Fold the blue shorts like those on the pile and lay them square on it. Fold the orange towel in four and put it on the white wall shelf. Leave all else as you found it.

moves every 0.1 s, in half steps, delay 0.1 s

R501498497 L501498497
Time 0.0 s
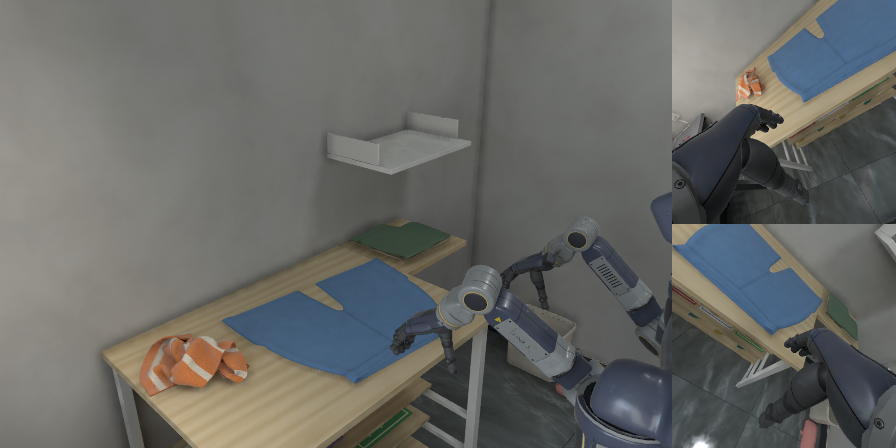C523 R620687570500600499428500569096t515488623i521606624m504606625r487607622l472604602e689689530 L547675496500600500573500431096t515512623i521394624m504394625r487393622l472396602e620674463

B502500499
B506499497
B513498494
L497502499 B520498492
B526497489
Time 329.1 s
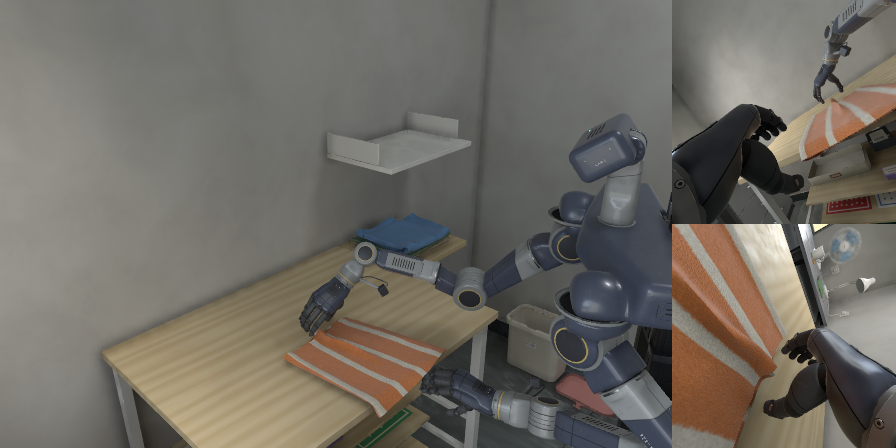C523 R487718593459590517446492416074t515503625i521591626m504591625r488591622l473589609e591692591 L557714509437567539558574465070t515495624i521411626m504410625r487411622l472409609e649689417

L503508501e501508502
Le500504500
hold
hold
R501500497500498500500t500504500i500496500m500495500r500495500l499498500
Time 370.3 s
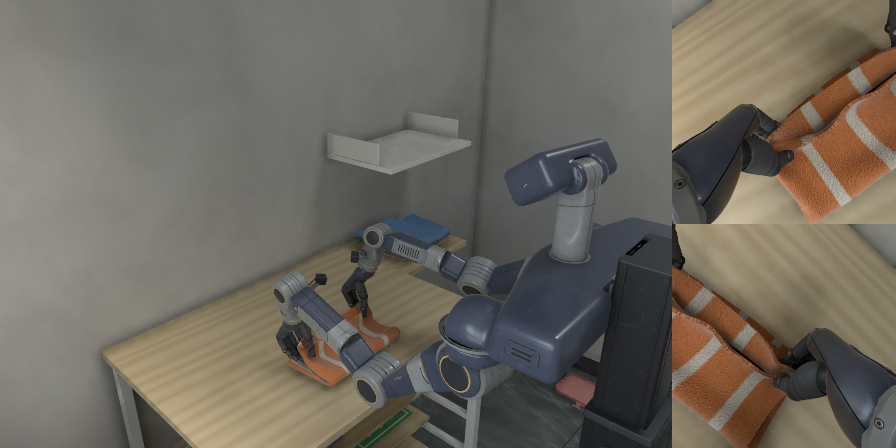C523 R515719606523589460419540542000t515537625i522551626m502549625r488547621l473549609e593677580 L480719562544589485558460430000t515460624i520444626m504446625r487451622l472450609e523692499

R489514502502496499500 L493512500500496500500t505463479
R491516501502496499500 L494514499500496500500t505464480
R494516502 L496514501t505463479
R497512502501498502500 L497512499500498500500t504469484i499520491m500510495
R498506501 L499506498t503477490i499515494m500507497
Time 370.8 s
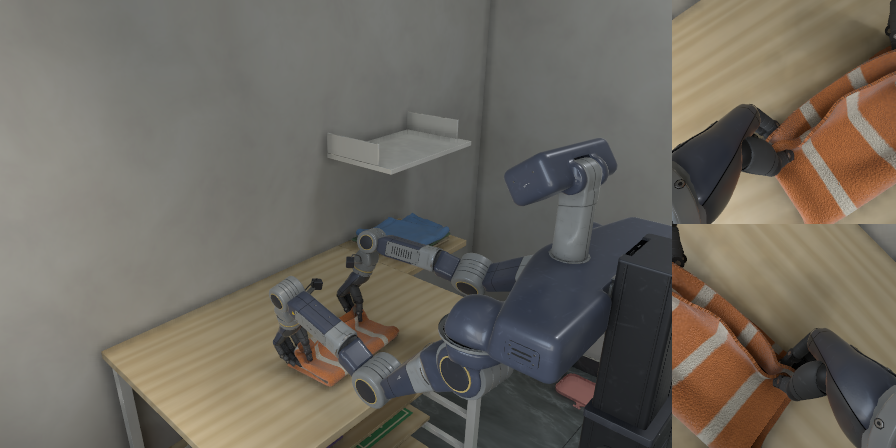C523 R512723607524589461418540540000t515537625i522551626m502549625r488547621l473549609e589674579 L479723562545589487560459431000t515460624i520444626m505446625r487452622l472450609e523692498

Lt502480492i500514495
R502500499500500500500 Lt503476489i500516493m500508496
Lt504471486i499518492m500509495
Lt504468483i499520491m501510495
Lt505464481i500522490m501511495
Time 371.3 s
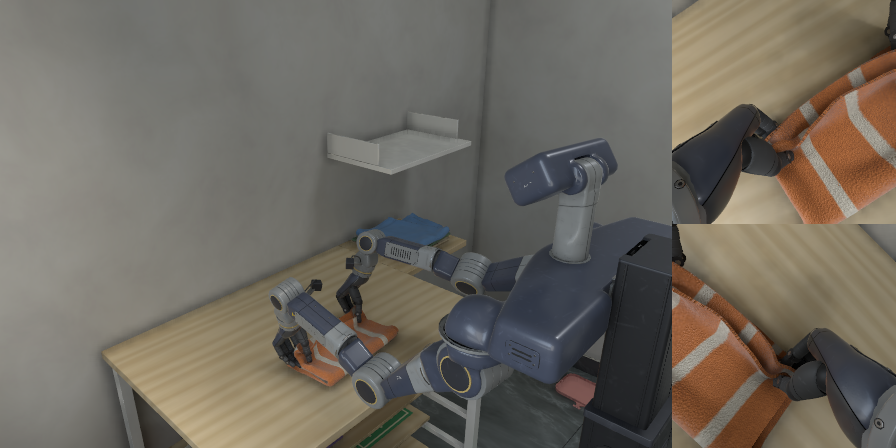C523 R512724607524589461417540540000t515537625i522551626m502549625r488547621l473549609e589674579 L479723562545589487561459431000t514460624i517444626m503446625r487452622l472450609e523692498

hold
Lt506463479i502523489m501512494
Lt505463479i498524489r500501500
Rt506543476
R502498499503500505500t504532484i498485493m502497497r499507502l497506502 L499498503504500507500t502474487i498515494m500504497r499493501l498494502
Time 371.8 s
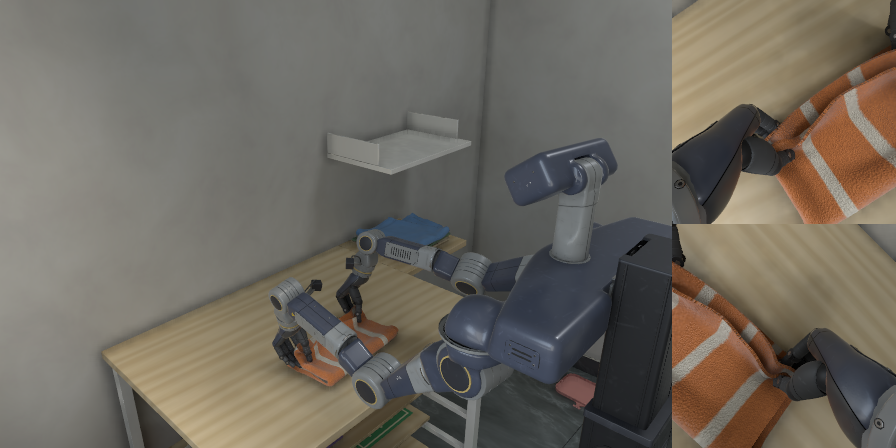C523 R512724607524589461417540540000t515537625i522551626m502549625r487547621l473549609e589674579 L479724562544589487561459432000t517459624i523444626m505446626r487453622l472450609e523692498

R502498499509500511500t501503497i500513501m502516501r498522503l496521503 L497498507508500512500t499503498i498492499m499486500r499482502l496479504
R502496499513500516500t500475500i499529501m501530502r498533502l498534501 L499496506511500517500t498529501i499473500m500475500r500468501l500468502
R499494498512500518500t499467500i497532500m500533500r500529500l502527499 L499494503514500517500t498536501i499474500m500470500r500470500l502470499
R499496498511500517500t500466500i497523498m501525499r502519498l502518498e531530504 L498496501514500517500t499534500i499474499m500477499r502476498l503481497
R499498498512500514500t500484499i498514498m502519498r503515497l502511497 L498498501513500516500t500515499i499489499m500482499r502481497l502490497
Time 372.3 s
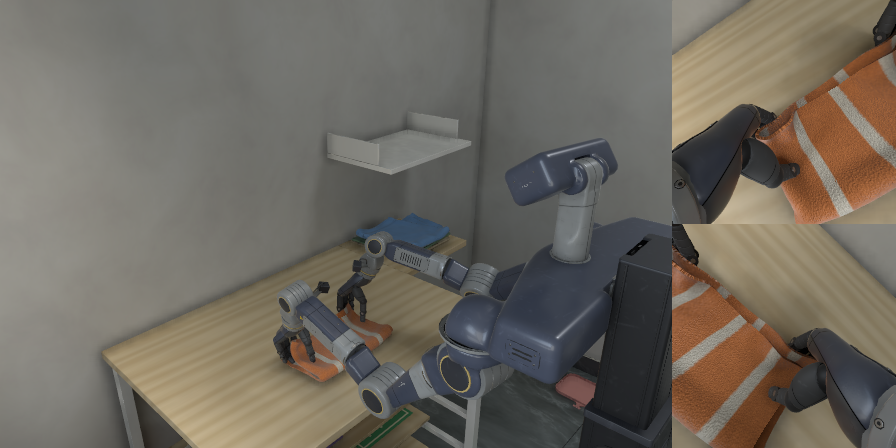C523 R511723608512595470413524543056t515510625i522581626m503581625r486582623l471582611e597684579 L477723564531595496565476428058t515490625i521418626m504418625r487420622l472415611e527698495

R497498499510500512500t500496500i499506499m502513499r502508498l501507498 L499500503510500512500t500503499m500488498r502484496
R497498499509500513500r500503499 L499498503509500511500m500492499r501488497
R497498499508500512500l500504499 L499498503508500509500l499496499
R497498499505500508500m500498500 L499498503505500508500m500500501r499503502
R497498499503500505500m499494501 L498496501504500507500m500505501r499508503
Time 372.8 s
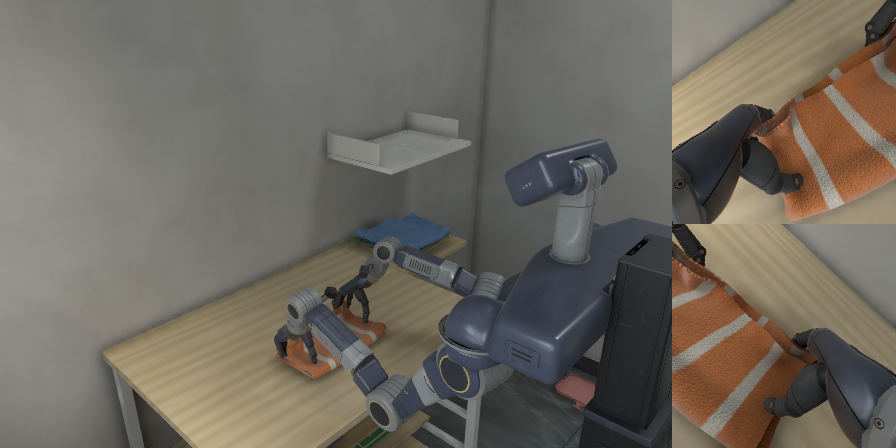C523 R510723608501598478411511545069t515506625i521587625m505594624r488588621l472589609e602689579 L476723565521598504567488427069t515494624i521413625m504406624r489404619l472411609e530703492

R496498501503500505500t500504500i500497500m499498501r500496500l500498500 L497498502503500505500m500507501r499508503l500499500
R496498501503500505500t501512500i500493500m499498501 L498500504502500503500t500496500i500502500m500501501r499508501l501504500
R497498502502500503500t501519498i500489500m500497500l500496500 L498500504502500503500t500491500i500504500m500500501r499506500
R497498502504500502500t501514499i500492500m500496500r500497500l500497500 L498498501505500504500t500490500i500505500l500503500
R496498501504500502500t500507499i500494500m500494500r500494500l500494500 L498498501t500494500m500501500r500503500l500502500
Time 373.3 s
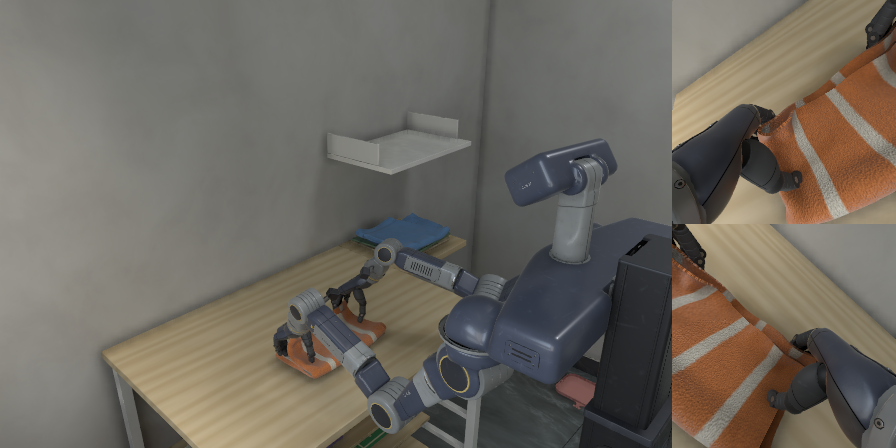C523 R508723609498598481411507545046t516522624i521578625m504588625r488584621l472585609e602690578 L475723567517598507568493427059t515487624i520416625m504410626r487416621l473414609e531704491

R496498498502500503500i500496500m500494500r500491500l500492500 L497498502502500503500m500502500r500503500l500503500
R496500501502500503500t499499500m500495500l500493500 L496498505i500502500m500503500r500504500l500504500
R496500501m500496500r500494500l500495500 L498498504501500502500
R496498501501500502500i500499500r500496500l500496500 L498498504502500503500
R496498501t500499501m500498500 L497498502m500501500r500502500l500501500
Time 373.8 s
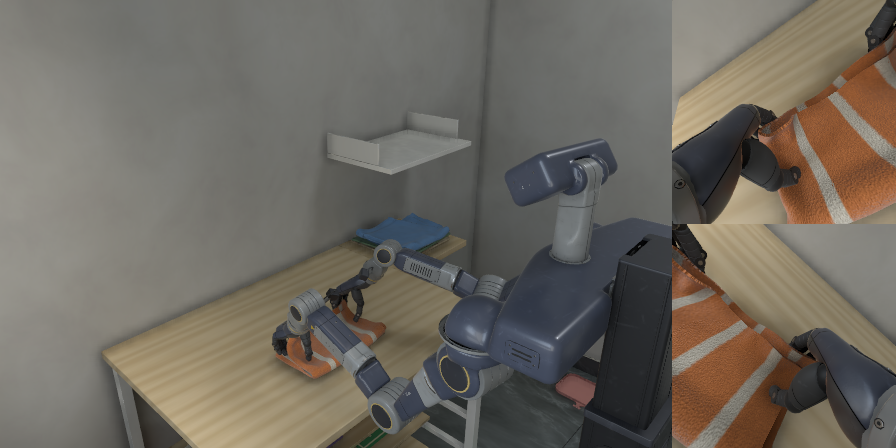C523 R507723610496598483411504545040t515522624i521574625m504581625r488574621l472576609e602690578 L474723568515598508568496426054t515484624i520419625m504413626r487420621l473419609e531703491

R496498501r500498500 L497498502
Rl500499500 L498498501l500501500
R500498500i500499500m500499500r500498500l500498500 L500500500m500501500
Lr500501500
Rm500499500
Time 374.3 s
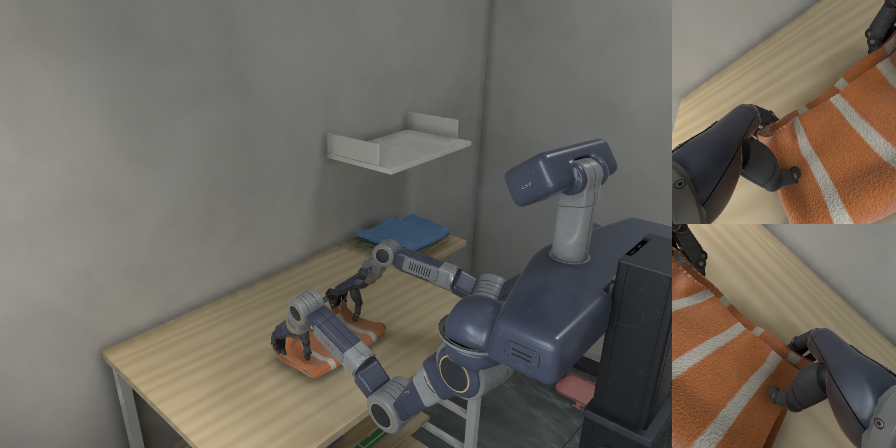C523 R506723610496598483411504545039t515521625i521572625m504578625r488570621l472572609e601689578 L473723569515599509568496426053t515484624i521419625m504414626r487422621l472420609e530703492

Ri500499500m500499500 Ll500501500
Li501501500
Rm500499500r500499500l500499500
hold
R501498497
R502498496t500501500
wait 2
Ri500499500m500499500
hold
R501496497501500502500 L502496499
R499492498502500503500t500501500r500499500l501499500 L500494500503500501500
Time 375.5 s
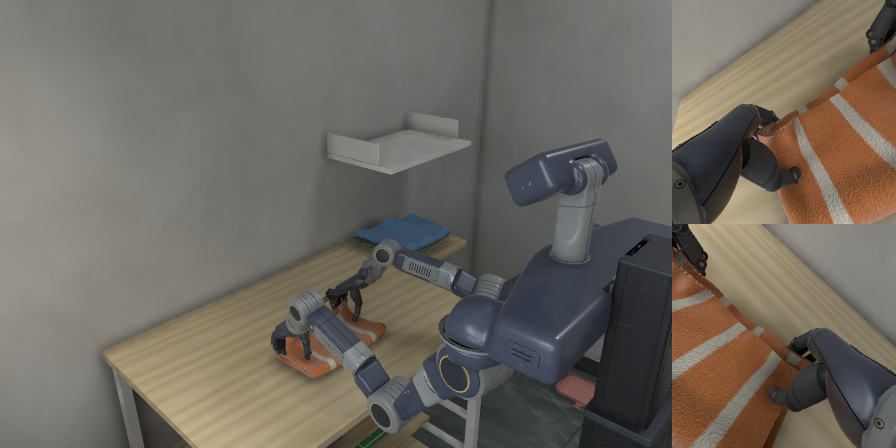C523 R506723610495598483411504545038t515522625i521571625m504577625r488570621l472572609e602690578 L473723569515599509568496426053t515484624i521420625m504414626r487422621l472420609e530703492

R498490501505500504500 L498490501505500504500m500501500
R499488503505500504500 L498488501506500506500
R499488503506500506500l500499500 L497486502506500506500
R495488503507500507500t500493500i500508500m500502500r500510501l500510500 L496488505506500506500t500509500i500494500m500499499r500491500l500491500
R493488504507500507500t500485500i500516500m500510500r500514501l500519500 L494488506507500507500i500493500
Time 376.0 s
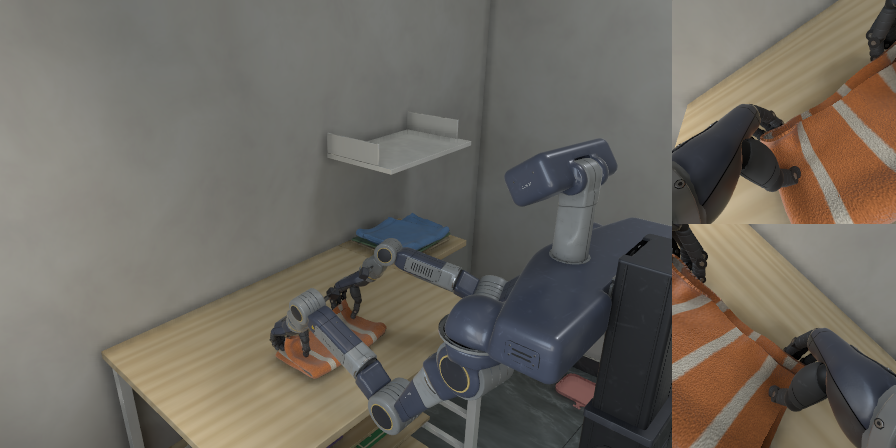C523 R504720611491599488411497545038t515521625i521572625m504577625r488570621l473572610e603691578 L472720570511599514568503426054t515486624i521419625m504415625r487421622l472418610e531704491

R494488506506500506500r500514501 L493488504507500507500m500498500
R494490506506500506500r500511500 L492490505507500507500l500498500
R492490505507500507500 L492492505506500506500
R492492505506500506500 L492492505506500506500
R493494504503500505500 L492494505
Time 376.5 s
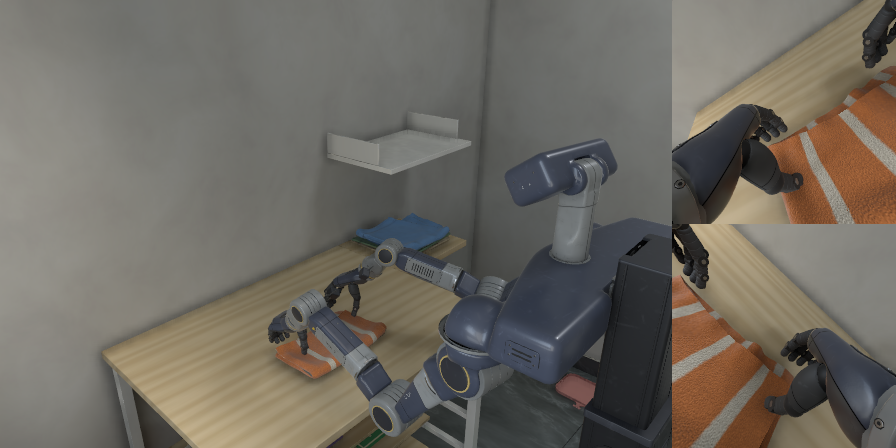C523 R502718613485599494411490545065t515507625i521587625m504587625r488587622l473588610e603691577 L469717572505598520567512427065t515493624i521413625m504413625r487413621l472411609e531704491

R495494503503500505500 L495496503502500503500
L498496501502500503500
R500498500
hold
hold
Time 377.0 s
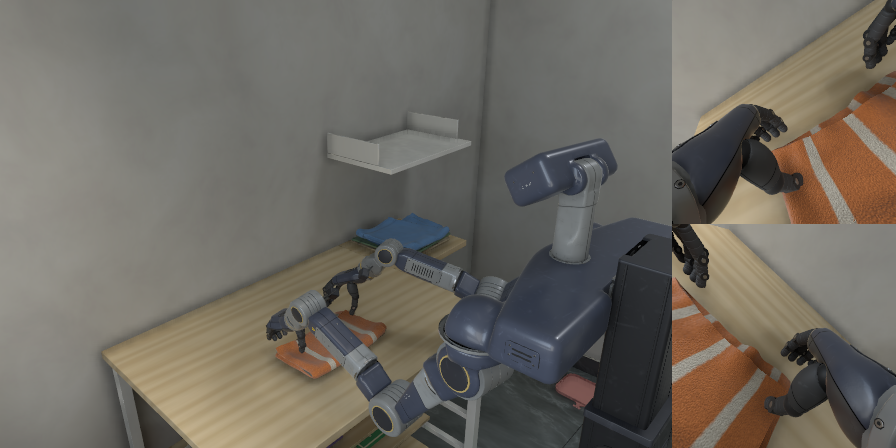C523 R501717614483598495411487545065t515507625i521587625m504587625r488587622l473588610e603691577 L468717573503598521567514427065t515493624i521413625m504413625r487413621l472411609e531704491

R514484488503500501500 L511486491499502503500
R525470479506500501500 L521472481501504504500
R533464471507502503500 L528462474499506506500
R539464465507502503500 L532462469500506507500
R544474461508502502500 L536474464498506508500
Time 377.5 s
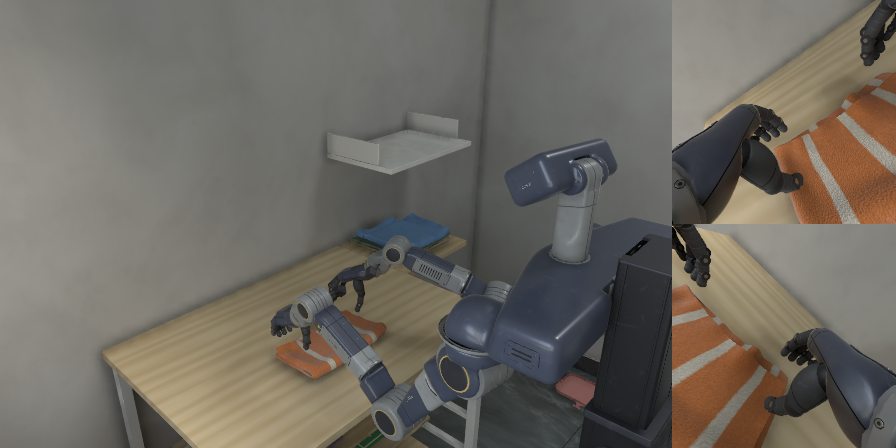C523 R507710609481598500412483545065t515507625i521587625m504587625r488587622l473588610e608696576 L474710568499598521563517425065t515493624i521413625m504413625r487413621l472411609e533707488

R548488457508500502500e537530488 L540488459498506508500
R550496453506500501500 L545496456500504507500
R553498453506502501500 L549498454501504509500
R554502450507502503500 L549500454501504509500
R554502450507502503500 L549502454500504507500
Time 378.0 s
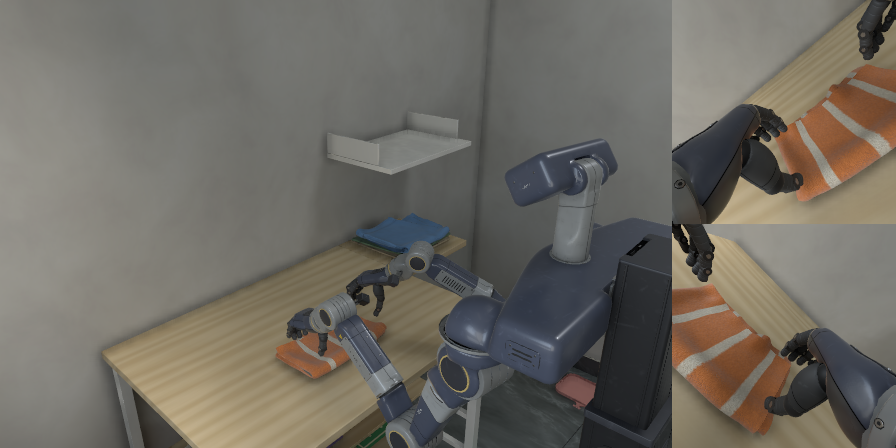C523 R521709597479597507414478545065t515507625i521587625m504587625r488587622l473588610e619706569 L485709556491597521559522422065t515493624i521413625m504413625r487413621l472411609e541714478

R551504450506502501500 L547504455500502507500
R546504453504502502500 L544504457500502507500
R540504459504502502500 L538504463499502506500
R535504465 L532504469499502506500
R521502481502500499500 L520502482499502503500
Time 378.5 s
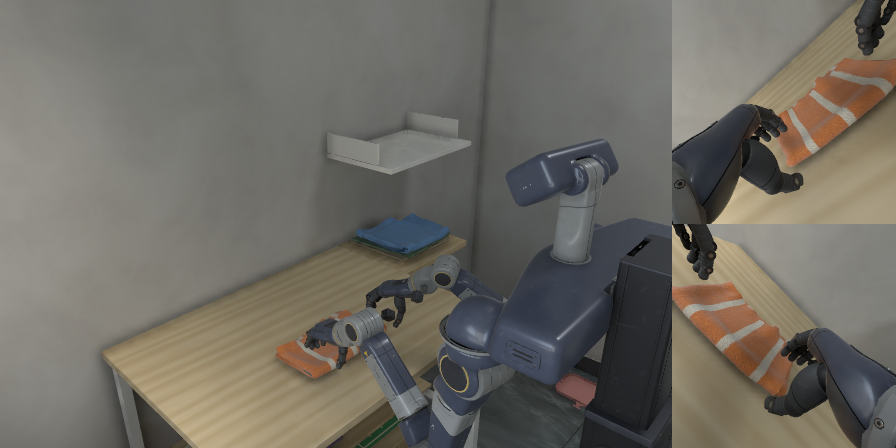C523 R533710586477596512415474546065t515507625i521587625m504587625r488587622l473588610e628715557 L496710546485597521555526421065t515493624i521413625m504413625r487413621l472411609e550720467

hold
hold
R499500498
L499498498
R499500503497500495500 L493500500495500496500
